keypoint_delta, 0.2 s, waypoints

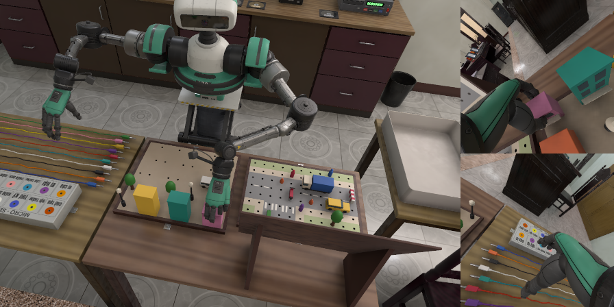R -545 767 815, 0 100 -1, -34 -1 -94, 96, tips 15 -12 123, 21 106 124, 4 106 125, -13 107 122, -28 104 102. L -12 896 563, 0 100 0, 18 0 98, 38, tips 15 -20 124, 23 -73 125, 6 -74 125, -10 -40 63, -21 -39 57. Base. Camera 1790, 4 73 68, 100 -5 0

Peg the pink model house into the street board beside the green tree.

R500500501501501499501500499t500500500i500500500r500500500l500500500 L510470500497500486503500514t501480496i499512498m500510498r500500495l500499496 B501500500
